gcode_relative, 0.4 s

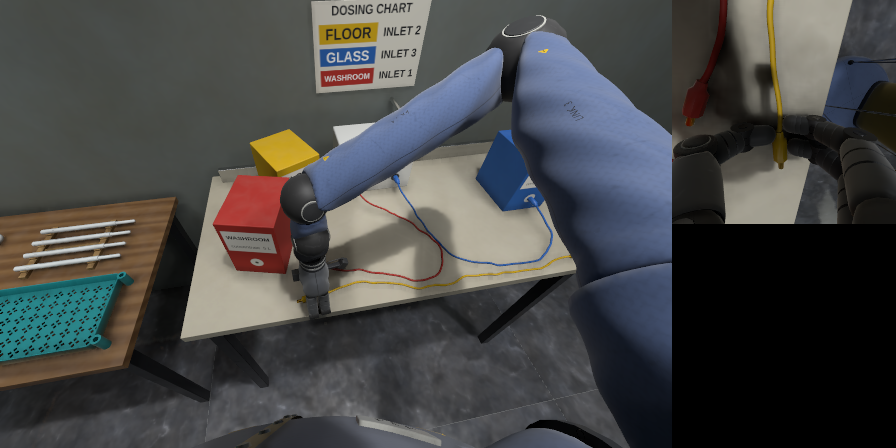R 468 58 2, -2 2 -100, -97 -26 1, 10, tips 0 -21 158, 15 8 160, -15 15 160. Base. Head 0 48. Camera 135 -2 688, 66 1 -75, 1 -100 0

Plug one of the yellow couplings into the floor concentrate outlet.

G91 G1 X0.0 Y0.0 Z0.0 A0.0 B0.0 C0.0 S0.0
M100 (thumb) 0.0 11.4 -5.4
M100 (index) 0.0 -5.9 -4.8
M100 (middle) 0.0 -8.3 -4.2
